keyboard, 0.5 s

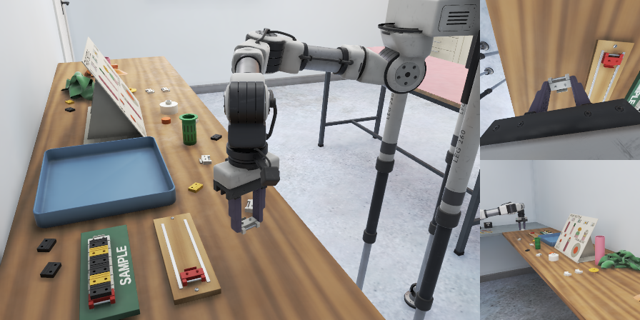R 14 420 599, 1 100 0, -80 1 -60, 39. Base. Camera 501, 0 44 90, 100 0 0

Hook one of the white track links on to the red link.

> a91 f7 s30 e15 x10
